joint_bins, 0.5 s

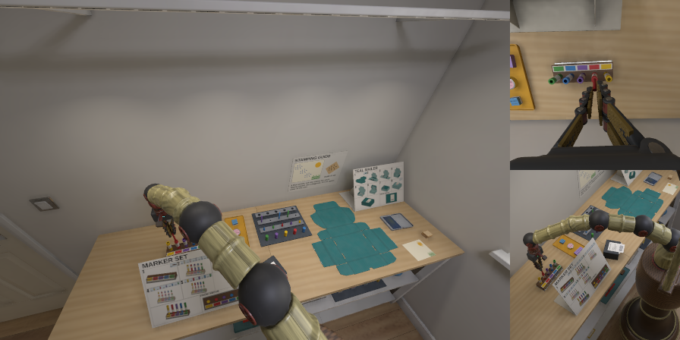R joints -27 56 12 48 0 63 32, 750 365 180, 0 0 -100, 9 100 0, 7. Torso joints 360. Base. Camera 63 167 1015, 75 -28 -60, -35 -94 1

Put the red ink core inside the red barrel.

128 136 131 126 128 120 128 9 128 128 128 128
